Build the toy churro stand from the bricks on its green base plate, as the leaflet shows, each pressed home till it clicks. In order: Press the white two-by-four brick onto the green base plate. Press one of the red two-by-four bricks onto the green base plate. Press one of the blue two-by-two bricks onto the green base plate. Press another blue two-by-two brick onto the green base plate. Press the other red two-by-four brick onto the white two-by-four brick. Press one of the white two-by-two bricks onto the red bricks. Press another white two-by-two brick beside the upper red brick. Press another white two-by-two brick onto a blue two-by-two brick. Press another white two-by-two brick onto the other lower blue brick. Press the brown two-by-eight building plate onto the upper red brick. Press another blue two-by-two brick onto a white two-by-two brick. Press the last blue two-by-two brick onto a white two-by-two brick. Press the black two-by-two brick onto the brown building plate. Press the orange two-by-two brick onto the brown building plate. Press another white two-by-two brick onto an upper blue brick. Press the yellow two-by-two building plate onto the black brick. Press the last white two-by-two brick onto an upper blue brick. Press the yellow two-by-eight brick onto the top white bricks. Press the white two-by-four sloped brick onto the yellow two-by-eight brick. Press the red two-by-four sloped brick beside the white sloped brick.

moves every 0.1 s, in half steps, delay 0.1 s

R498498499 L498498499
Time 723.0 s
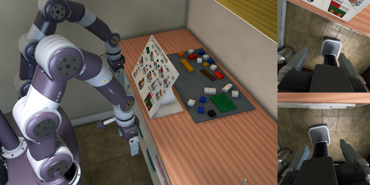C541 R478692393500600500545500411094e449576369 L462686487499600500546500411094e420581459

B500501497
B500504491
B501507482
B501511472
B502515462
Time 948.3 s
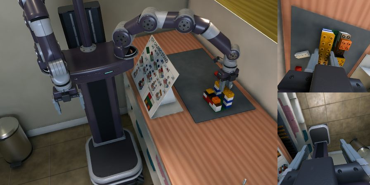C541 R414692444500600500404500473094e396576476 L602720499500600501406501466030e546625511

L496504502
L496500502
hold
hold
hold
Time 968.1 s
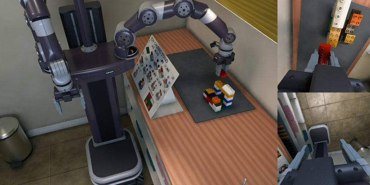C541 R415692443500600500404500473094e396576477 L600710518500600501406501467031e543612521

L491508476
hold
L498498502498500500500
hold
hold
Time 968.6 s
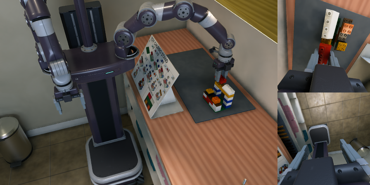C541 R415692443500600500404500473094e396576477 L598712511500600500406500466031e543613518

L500498492
L499500486
L499504484
L500508488
L500510494
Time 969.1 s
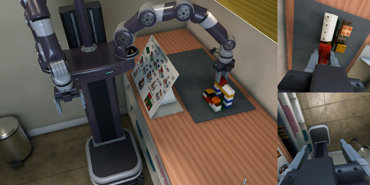C541 R415692443500600500404500473094e396576477 L599713509500600500406500466031e543614516

L500508498
hold
L498498500
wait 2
L498498500
L498500500
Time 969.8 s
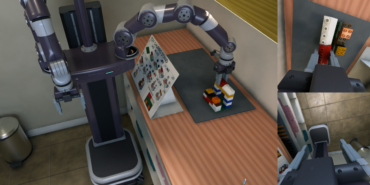C541 R415692443500600500404500473094e396576477 L599715508500600500406500466031e544615516

L496502500
L496506500
L498512500
L498522502502500500500
L496532500502500502500
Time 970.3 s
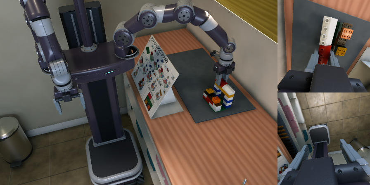C541 R414692444500600500404500473094e396576477 L599715507501600500406501466031e544616516

L496540500
L498542502500500504500
L498538502
L498524502
L496510500
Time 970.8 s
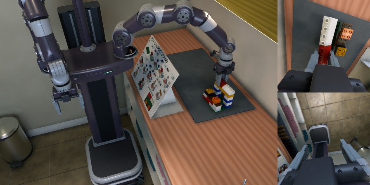C541 R414692444500600500404500473094e396576476 L599716507501600500406501466031e545617515

L496506500
hold
hold
hold
hold
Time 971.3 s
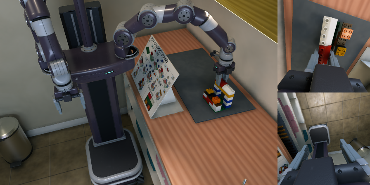C541 R415692444500600500404500473094e396576477 L599716507501600500406501466031e544616515

L498500502
L498496502
L500498502
L500500502
L496500502
hold
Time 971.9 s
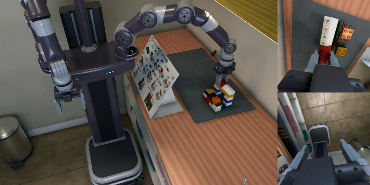C541 R415692443500600500404500473094e396576477 L599716507500600501406500466031e544616515

L494498500
hold
L496498498
L498500498
hold
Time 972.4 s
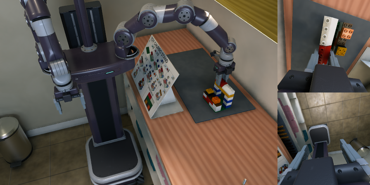C541 R415692443500600500404500473094e396576477 L599716507500600501406500466031e544616515

L498502502
L498510502
L498520502
L498528500
L498536500
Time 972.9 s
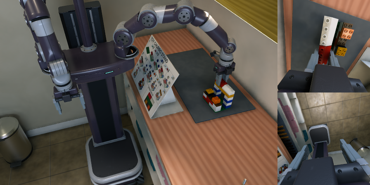C541 R414692443500600500404500473094e396576477 L599716507500600501406501466031e545617515

L498534500
L498530500498500500500
L498516500
L498502502500500502500
L498498502
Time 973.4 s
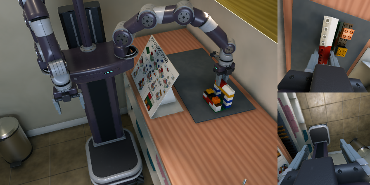C541 R414692444500600500404500473094e396576477 L599717507501600500406501466031e545618515

hold
L496498500
hold
hold
hold
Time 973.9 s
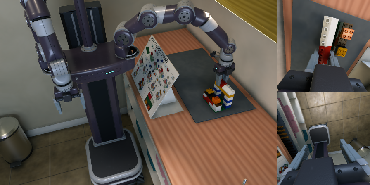C541 R415692443500600500404500473094e396576477 L599717507500600500406500466031e545617515

hold
L496498500500500500510
L496498500500500500506
hold
L498498502
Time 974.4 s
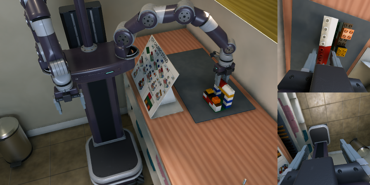C541 R415692443500600500404500473094e396576477 L599717507500600500406500466037e544617515

hold
hold
hold
L494492512500500500540
L489484526500500500540
L482472551500500500540
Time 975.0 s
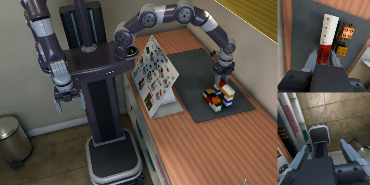C541 R415692443500600500404500473094e396576477 L599716508500600500406500466039e544616516

L471462567500500500516
L451462572
L431468563
L414476552
L408480542
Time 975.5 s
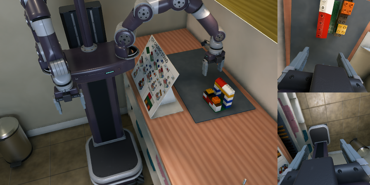C541 R415692444500600500404500473094e396576477 L587708524501600500406500466086e538604525

L407484538
L411484538
L429488531
L449490520
L472494509
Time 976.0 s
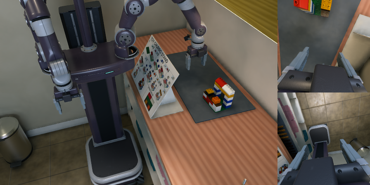C541 R415692444500600500404500473094e396576477 L567704533501600500406500466086e525592530

L488498504
hold
hold
hold
hold
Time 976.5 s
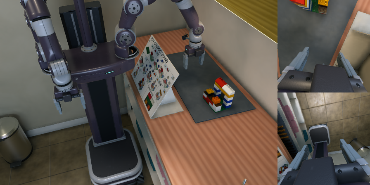C541 R415692444500600500404500473094e396576477 L564704534500600500406500466086e523591531

hold
hold
hold
hold
hold
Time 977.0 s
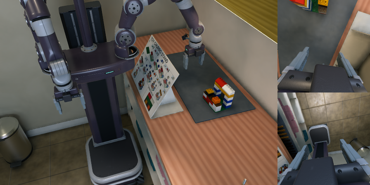C541 R415692444500600500404500473094e396576477 L564704534500600500406500466086e523591531

hold
hold
hold
hold
hold
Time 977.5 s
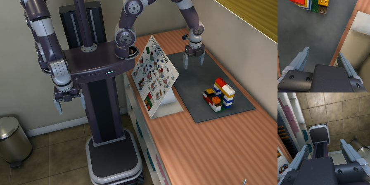C541 R415692444500600500404500473094e396576477 L564704534500600500406500466086e523591531

done
